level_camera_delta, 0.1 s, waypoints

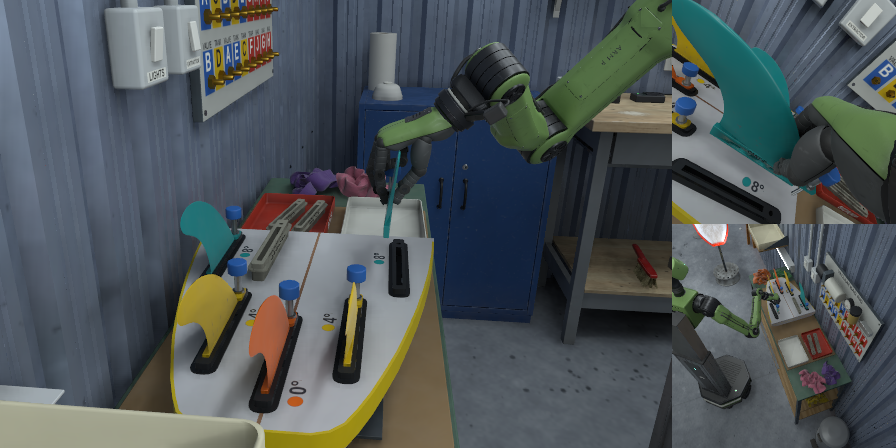R 84 277 833, -17 99 4, -98 -17 10, 0, tips 14 38 123, 24 54 125, 6 53 125, -10 43 56. Base. Camera 485, 0 36 93, 100 -1 0

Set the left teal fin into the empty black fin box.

R517531497499500499500t510548466i494475486m497474483r500500500
